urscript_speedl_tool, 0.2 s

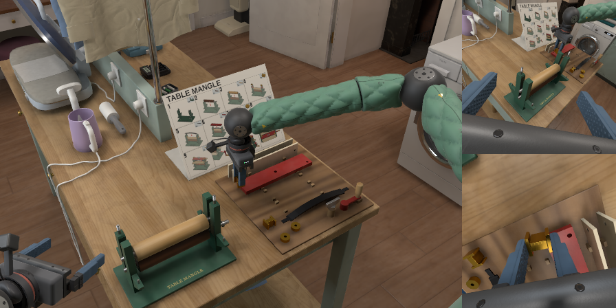R 15 932 1061, 0 100 0, -35 0 94, 31. L -311 667 550, 31 37 88, 94 0 -33, 110. Base. Camera 1032, -1 62 79, 100 1 0

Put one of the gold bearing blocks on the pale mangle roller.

speedl(in_tool([0.006, 0.000, -0.170, 0.00, 0.00, 0.00]), a=5) # right
rq_move(206) # right
speedl(in_tool([-0.001, -0.003, 0.003, 0.00, 0.00, 0.00]), a=5) # left
rq_move(0) # left
set_base([0.000, 0.000, 0.00])
